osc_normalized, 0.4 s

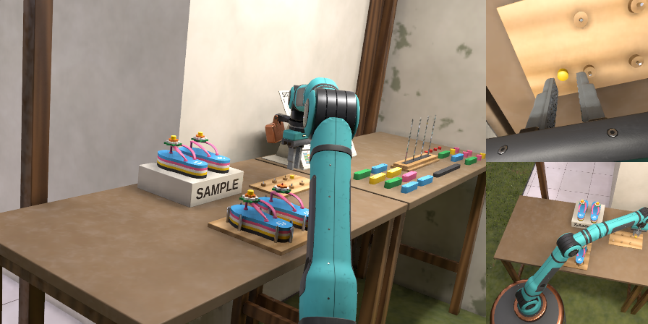R 822 -483 55, 0 1 -100, -32 95 1, 24. Camera -636 732 526, 80 -55 -25, -54 -83 11

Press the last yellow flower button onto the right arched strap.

[0.013, -0.017, -0.005, 0.000, 0.000, 0.000, 0.57]
